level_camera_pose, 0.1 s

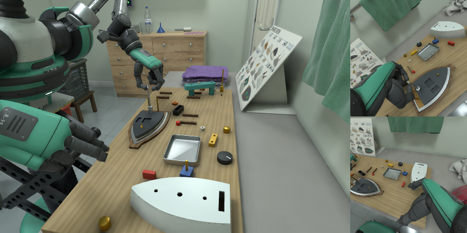R -192 210 293, -4 80 59, 96 20 -19, 96, tips 15 -9 124, 23 102 126, 7 103 125, -10 40 66, -21 39 60. L -92 240 615, -2 99 -11, -92 2 39, 5, tips 18 -32 107, 18 -62 108, 7 -43 74, -10 -40 66, -21 -39 60. Base. Camera 364, -2 48 88, 100 4 0
R452553323496580559596520481096t500500500i500500500m500500500r500500500l500500500 L477560404498599489408502539005t500500500i500500500m500500500r500500500l500500500 B500500500

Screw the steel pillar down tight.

Ri500502500 L476560404501600490401500489005t500500499m500500499
